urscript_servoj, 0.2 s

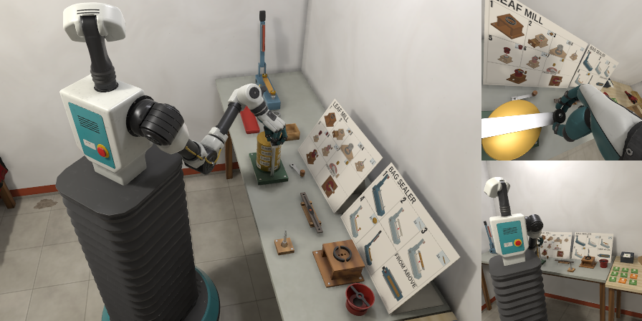R joints 30 -4 88 -43 -107 66, 498 -305 221, 0 0 -100, 15 -99 0, 26, tips 14 25 124, 24 66 126, 7 67 125, -10 40 61, -21 40 55. Torso joints 429. Base. Camera -682 -882 1215, 65 41 -65, 53 -85 0
servoj([0.5221, -0.0735, 1.5348, -0.7452, -1.8641, 1.1599])
rq_move(185)
set_thumb([0.014, 0.025, 0.124])
set_index([0.024, 0.066, 0.126])
set_middle([0.007, 0.067, 0.125])
set_ring([-0.010, 0.040, 0.061])
set_little([-0.021, 0.040, 0.055])
set_torso([0.429])
set_base([0.000, 0.000, 0.0000])

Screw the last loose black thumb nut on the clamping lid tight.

servoj([0.5279, -0.0742, 1.5256, -0.7523, -1.8754, 1.1743])
rq_move(150)
set_thumb([0.015, 0.019, 0.124])
set_index([0.024, 0.075, 0.126])
set_middle([0.007, 0.074, 0.125])
set_ring([-0.010, 0.040, 0.063])
set_little([-0.021, 0.040, 0.057])
set_base([0.000, 0.000, 0.0002])
